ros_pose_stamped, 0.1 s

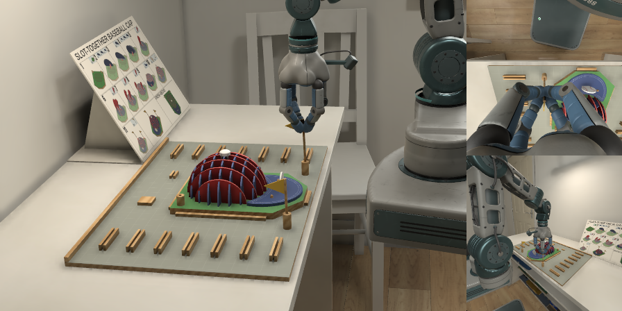R 357 -68 885, 0 0 -100, 55 84 0, 1, tips 0 -8 157, 9 0 157, 0 12 158, -11 0 157. Base. Camera -162 1407 1426, 39 -84 -36, -91 -41 -5
pose: {position: {x: 0.3568, y: -0.0683, z: 0.8854}, orientation: {x: 0.286, y: 0.958, z: 0.000, w: 0.002}}
gripper: {position: 0.0007}
thumb: {thumb_x: 0.0000, thumb_y: -0.0082, thumb_z: 0.1567}
index: {index_x: 0.0086, index_y: 0.0000, index_z: 0.1569}
middle: {middle_x: 0.0000, middle_y: 0.0116, middle_z: 0.1577}
ring: {ring_x: -0.0114, ring_y: 0.0000, ring_z: 0.1575}
base: {forward: 0.0000, left: 0.0000, turn_left: 0.000}

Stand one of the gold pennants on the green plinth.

pose: {position: {x: 0.3571, y: -0.0682, z: 0.8928}, orientation: {x: 0.286, y: 0.958, z: 0.000, w: 0.001}}
gripper: {position: 0.0000}
thumb: {thumb_x: 0.0000, thumb_y: -0.0037, thumb_z: 0.1543}
index: {index_x: 0.0019, index_y: 0.0000, index_z: 0.1532}
middle: {middle_x: 0.0000, middle_y: 0.0002, middle_z: 0.1522}
ring: {ring_x: -0.0020, ring_y: 0.0000, ring_z: 0.1524}
